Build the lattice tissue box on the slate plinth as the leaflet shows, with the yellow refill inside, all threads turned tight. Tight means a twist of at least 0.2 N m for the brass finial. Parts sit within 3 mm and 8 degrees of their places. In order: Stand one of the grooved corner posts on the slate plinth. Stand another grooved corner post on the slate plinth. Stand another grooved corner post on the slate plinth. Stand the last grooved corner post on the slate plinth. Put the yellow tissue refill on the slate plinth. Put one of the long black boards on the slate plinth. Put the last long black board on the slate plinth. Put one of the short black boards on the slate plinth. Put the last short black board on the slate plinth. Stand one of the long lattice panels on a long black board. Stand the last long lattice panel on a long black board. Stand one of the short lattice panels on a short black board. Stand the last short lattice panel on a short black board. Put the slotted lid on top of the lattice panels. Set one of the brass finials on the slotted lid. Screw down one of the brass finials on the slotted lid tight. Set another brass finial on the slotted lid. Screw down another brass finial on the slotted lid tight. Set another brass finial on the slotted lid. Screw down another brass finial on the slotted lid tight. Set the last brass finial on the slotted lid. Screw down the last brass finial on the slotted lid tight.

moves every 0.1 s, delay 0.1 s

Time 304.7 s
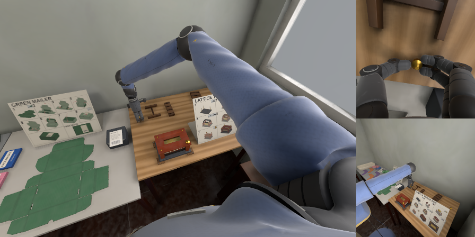C548 R429688421500600501545500411018t500478658i515519660m485519660e518546387 E481548

Rt500499500i500500499m500501500
Rt500501498i500499499m500499499
Rt500503497i500498498m500497498
Rt500504498i500497499
Rt500505499i500496499m500496499
hold
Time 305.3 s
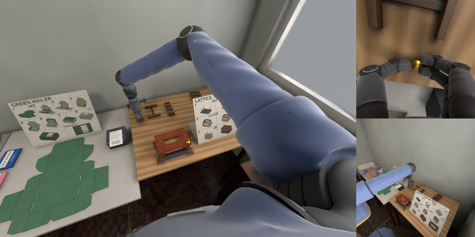C548 R429688421500600501545500411015t500479657i515517659m485517659e518547387 E481548

hold
Ri500496499m500496499
R500499499
R500494498
R500488498
R501482498500498500500
R505478496500495500500
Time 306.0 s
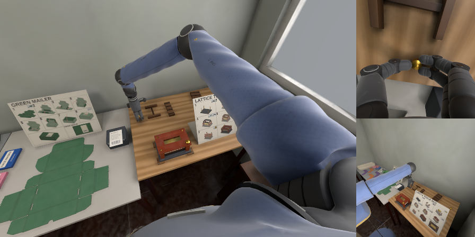C548 R429686420500600501545500411014t500480658i515517660m485517660e519545387 E481548

R515478490500487500500
R525481483500478500500
R534484480499471500500
R537486477499467500500e536485505
R539486476499465499500e538486504
